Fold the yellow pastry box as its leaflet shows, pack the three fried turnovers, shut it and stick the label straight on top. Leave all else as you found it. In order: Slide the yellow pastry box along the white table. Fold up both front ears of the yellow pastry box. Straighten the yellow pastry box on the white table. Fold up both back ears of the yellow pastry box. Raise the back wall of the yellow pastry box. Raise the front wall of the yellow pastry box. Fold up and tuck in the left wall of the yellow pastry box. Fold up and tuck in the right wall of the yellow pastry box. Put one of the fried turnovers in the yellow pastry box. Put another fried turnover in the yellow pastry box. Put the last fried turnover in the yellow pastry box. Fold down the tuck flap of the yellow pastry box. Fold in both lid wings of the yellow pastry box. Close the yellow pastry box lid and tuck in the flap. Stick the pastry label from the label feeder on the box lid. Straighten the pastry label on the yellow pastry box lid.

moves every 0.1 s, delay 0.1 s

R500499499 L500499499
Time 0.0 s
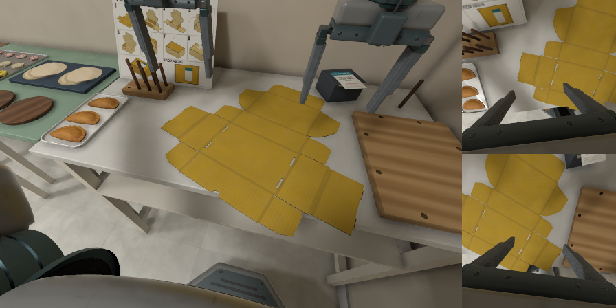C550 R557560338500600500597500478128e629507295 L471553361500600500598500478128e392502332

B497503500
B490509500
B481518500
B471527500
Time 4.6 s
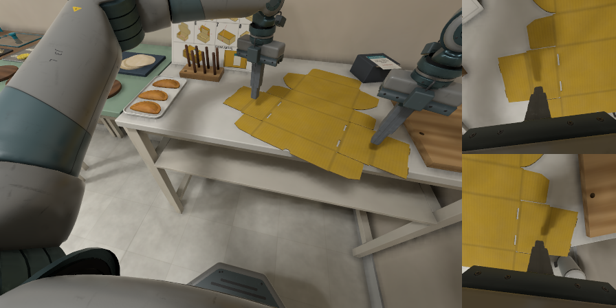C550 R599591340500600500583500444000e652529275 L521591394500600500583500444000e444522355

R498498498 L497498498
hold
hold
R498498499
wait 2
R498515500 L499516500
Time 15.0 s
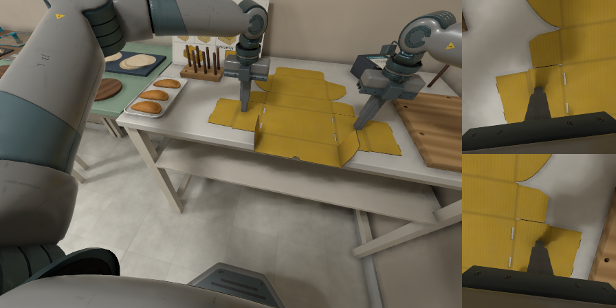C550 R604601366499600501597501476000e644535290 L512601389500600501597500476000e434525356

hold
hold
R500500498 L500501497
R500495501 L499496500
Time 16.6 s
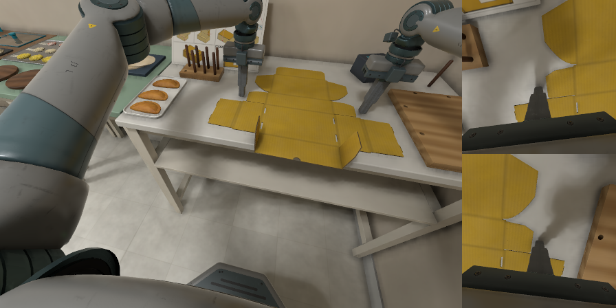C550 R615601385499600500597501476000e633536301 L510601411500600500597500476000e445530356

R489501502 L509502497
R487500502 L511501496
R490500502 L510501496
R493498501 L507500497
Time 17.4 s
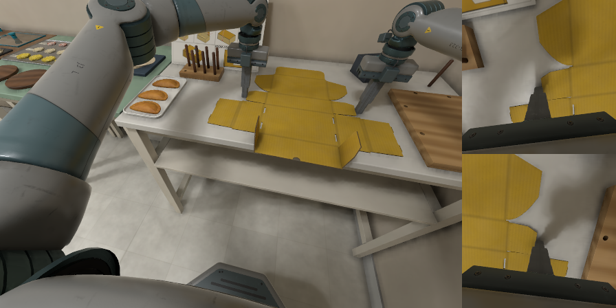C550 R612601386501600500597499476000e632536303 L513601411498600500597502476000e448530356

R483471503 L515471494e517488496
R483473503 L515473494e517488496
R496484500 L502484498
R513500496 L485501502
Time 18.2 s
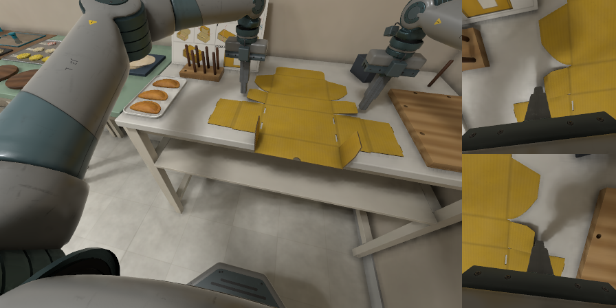C550 R614599386500600500597500476000e632534302 L512599411500600500597500476000e446528356

R489496501 L509496497
R488482501 L510482496
R485473502501500502500 L513474495500500498500
R480471504501500504500 L518472493499500495500e514491498
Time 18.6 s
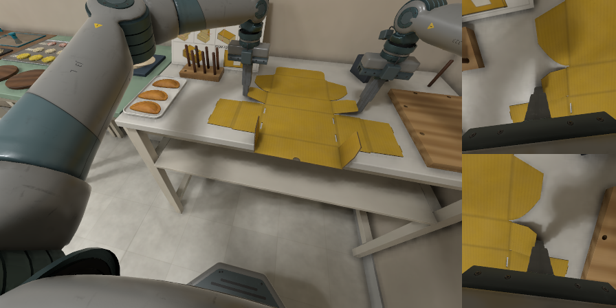C550 R611598386500600500597500476000e631535303 L515598410500600500597500476000e448529356

R476473505502500507500 L522474493498500492500e511493498
R473476506503500510500 L526477492497500490500e508495497
R469481507503500512500 L530482491497500488500
R466487508503500513500 L534487490497500486500
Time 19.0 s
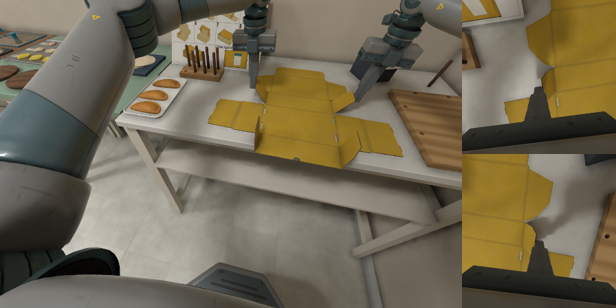C550 R604589388492600502597509476000e630531304 L522590409508600498597492476000e450526355

R461495509503500513500 L538495489497500486500
R458503509504500513500 L540503489497500487500
R459513509504500513500 L539514489497500488500
R464522508503500512500 L535521490497500488500
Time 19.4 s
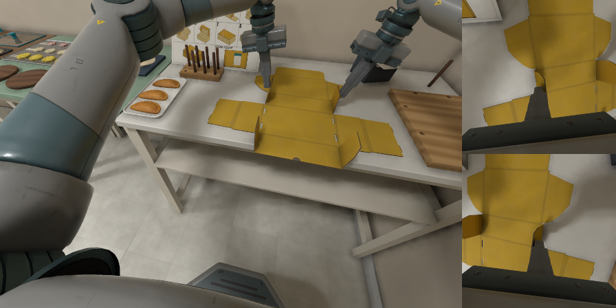C550 R591588391477597506594524476000e629533305 L535589405523597494594476476000e452528356

R470528507503500511500 L528528492497500489500e501526503
R476529505502500510500 L522529493498500490500
R484521502 L513521495499500493500
R493509500 L506509497
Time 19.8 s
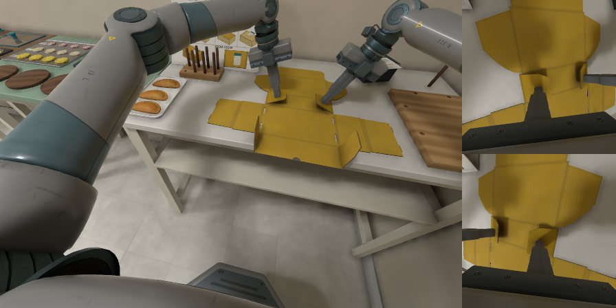C550 R582598394465593508591536477000e629541306 L544598403534594492591465477000e453535357

R503488497500500497500 L495488500501500502500
R514472495499500492500 L484473502502500507500
R529464491497500487500e492468502 L469465506503500513500
R540465488496500484500 L457465509504500517500
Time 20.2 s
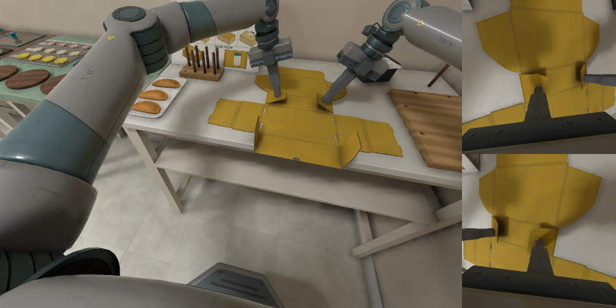C550 R583594393469595508592532477000e629541306 L542594403532595492592467477000e452535357

R545467487495500482500 L453467511504500518500
R543469488495500483500 L455468510504500517500
R531476491497500487500 L468476507503500512500
R517485495 L481485503502500507500
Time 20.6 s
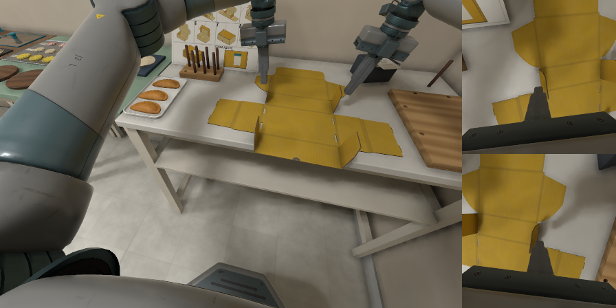C550 R598584389487599503596513476000e627530305 L528584407513599497596487476000e453525355

hold
hold
R500499499
hold
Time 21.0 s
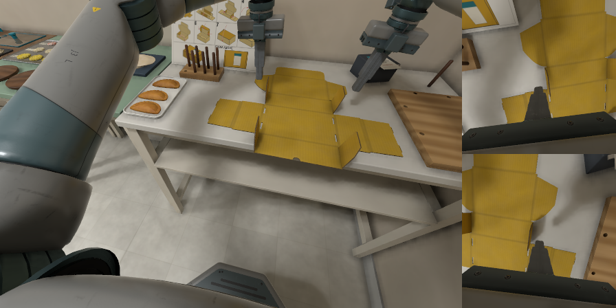C550 R601581389491600503597509476000e627527305 L525581408509600498597491476000e454523354

hold
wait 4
R496498500500512500516 L511499480504500498500e492493499
R494497501500524500532 L524498460507500496500e482487497
R492496502501535500500 L536499443510500493500e478484496
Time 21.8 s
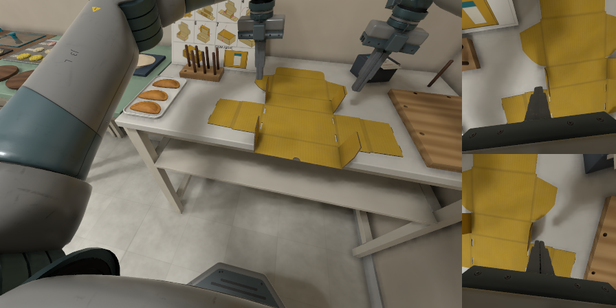C550 R601581389491600503596509473015e627527305 L526582406509600499597491476000e453522354

R492495502502540501516 L543500436511501490500e485486497
R492495503502543501500 L550506436513502487500e490492498
R492495503502545501516 L556511438514504484500e497496499
R492496503501545501500 L560517440515505482500e505501500
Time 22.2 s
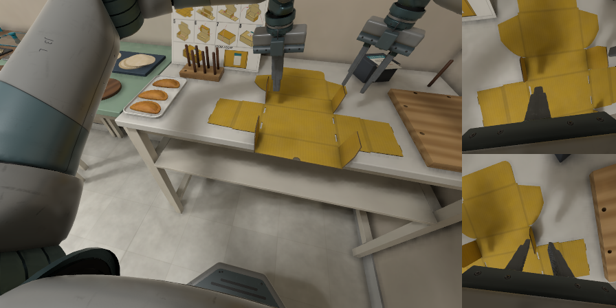C550 R598580390493599507576510436048e628525304 L539582388518598512595486473000e446516353

R492496502501545501516 L562518441515506480500e514505501
R492495502502545501500 L563519441515506480500e524507501
R492495502502545501516 L564519441516507480500
R492495502502544501500 L558518445514506481500
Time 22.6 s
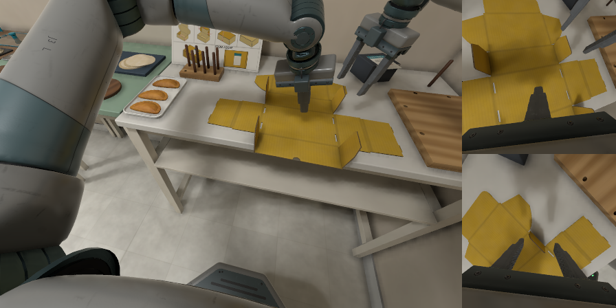C550 R596579391497599511533512406080e627523303 L560588369538588528589473464000e450516352

R492496502502543501500 L549517453512506483500
R493496502501535501500 L534516467508504488500
R495497501501522500500 L519518481505502493500e517522503
R497497500500511500500e494496502 L508519491
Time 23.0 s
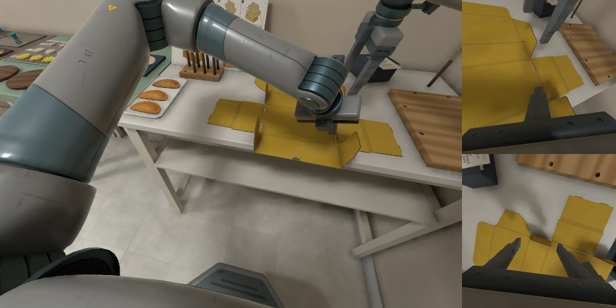C550 R594578392502599514485514402096e624520304 L577595353555575537581463454000e462523353

L502519496
L500514498
L499511499
hold
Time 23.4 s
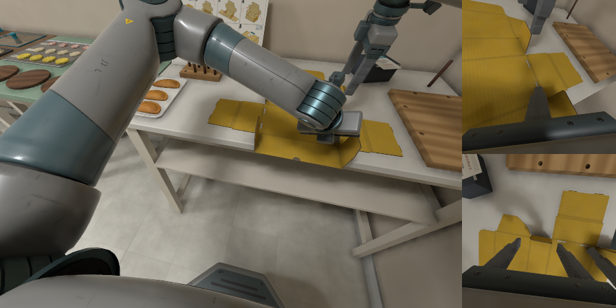C550 R593578392504599513476514404096e624518305 L580599351558572539579462453000e465527354

hold
hold
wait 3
R500500500
hold
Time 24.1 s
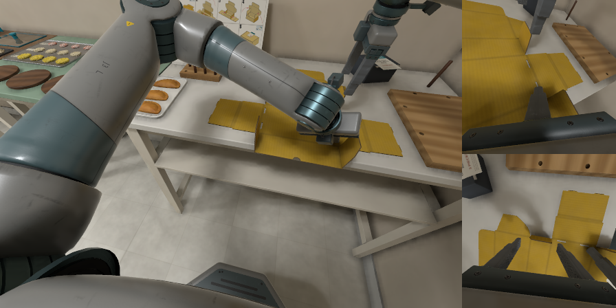C550 R594578393504599513476514404096e624519305 L580600352559571539579461452000e465528354

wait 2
R500518499
R501537500
R501552500
R500553499
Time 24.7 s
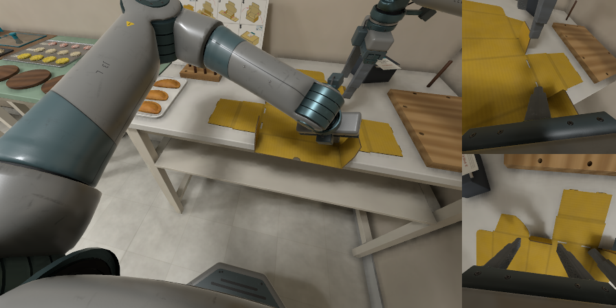C550 R594583393504599513476514404096e625521306 L580600352559571539579461452000e465528354

R498537494
R498518488499500501500
R497497486498500501500
R496486486497499501500
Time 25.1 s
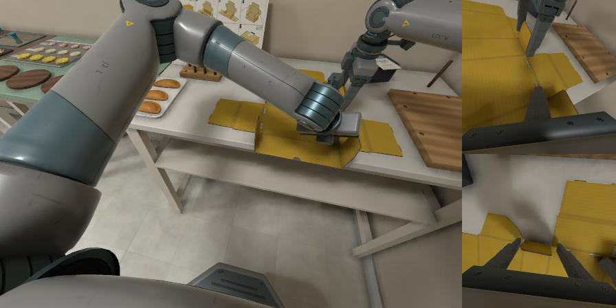C550 R593597391504599513476513404096e627528305 L580600351559571539579461452000e465528354

R495480484495500501500
R494476481494500502500
R494476476492500502500
R493477473490500502500 L499510500
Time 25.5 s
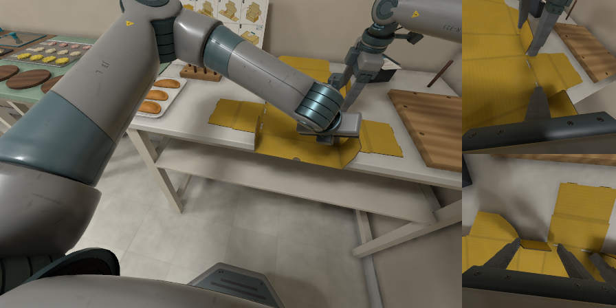C550 R593591387503599510476511404098e628525304 L580600351559571539579461452000e465528354

R492479470488499503500
R492481467486499503492
R492484467485500504500e493492503
R492488467483500504487
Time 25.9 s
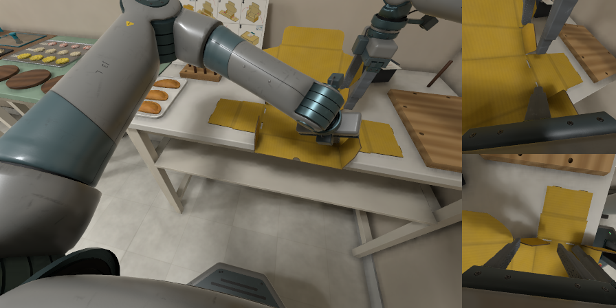C550 R591582380500600501476501403093e628521303 L580600351559571539579461452000e465528354

R493493470482500504500
R493497472481500504491
R493502473479500505500
R493506475478500506500e482509519
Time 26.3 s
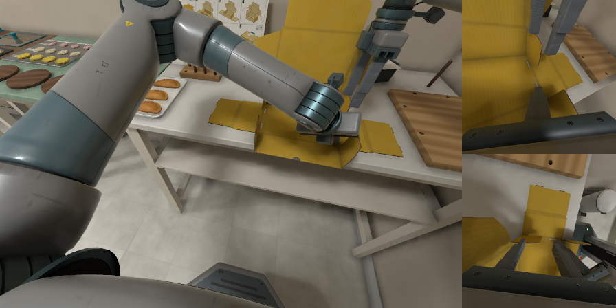C550 R588579370496599483476483404072e626519304 L580599351559571539579461452000e465528354

R495507481480500505500e480507519
R497506489483499504500e477505520
R499505494484499503500e475507520
R499506495484499503500e473510521
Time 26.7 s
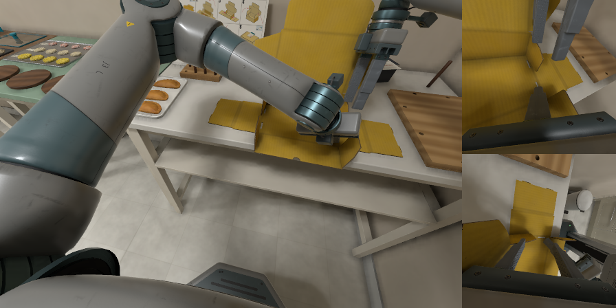C550 R587579365491594466477465409073e621520308 L580600351559571539579461452000e465528355

R499506495484500504500e471508521
R498506494484500504500e469506521
R498507493484499504500e463500522
R498506494484499503500e454495522
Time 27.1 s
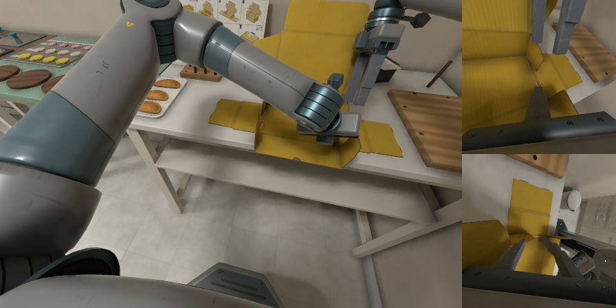C550 R587577366488589455479454414072e614519313 L580600351559571539579461452000e465528355

R498506494486499503500e454495521
Re461499518
R498507493491499502500e474505513
hold
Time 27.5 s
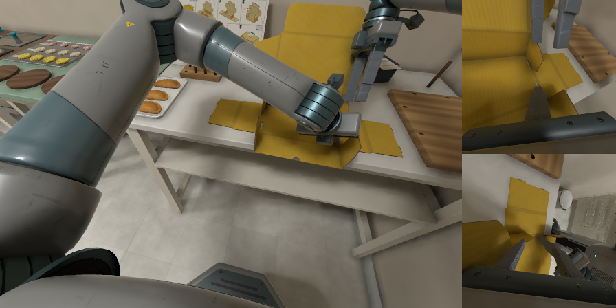C550 R588577366486584447480445419072e602514317 L580600351559571539579461452000e465528355

hold
hold
hold
R498512490502500499500e514496493 L498500497
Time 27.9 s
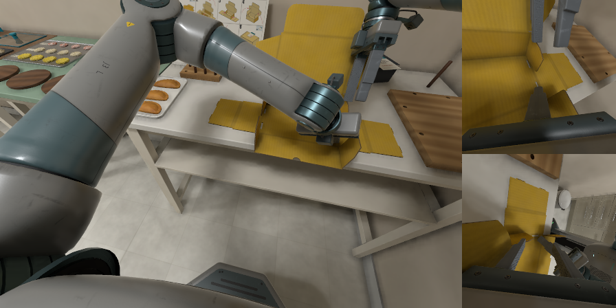C550 R588576366486583446480444419072e598513318 L580600351559571539579461452000e465528355

R498515488510500497500e531482477 L497490493499500503500
R498517486517500495500e544475465 L491485482499498506500
R499518486521500494500e549481461 L480486462499494512500
R498517488519500495500e543491467 L470490446499490517500
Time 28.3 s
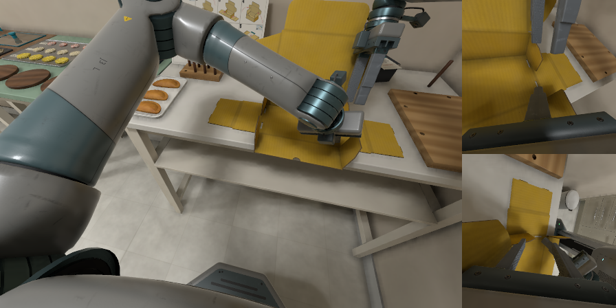C550 R587578365489590457478456413071e607505310 L579597349557573538580462453000e465524353

L464495436499488521500
R499512494503500500500 L464502440499488520500e545465471
L470511452499491516500
L478523469500494511500
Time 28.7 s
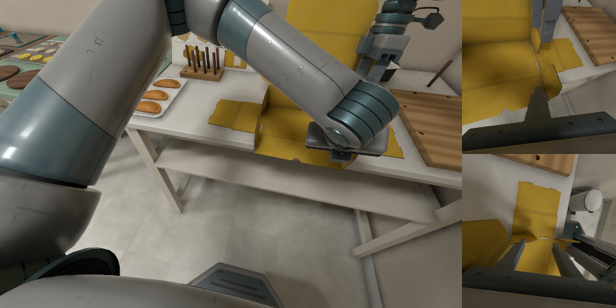C550 R587580364494597476476475406072e618500300 L569595331537582543591479463000e477511346

L488533484
R499509496 L495534497500498503500
R499509496496500500500 L501523509
L503507514
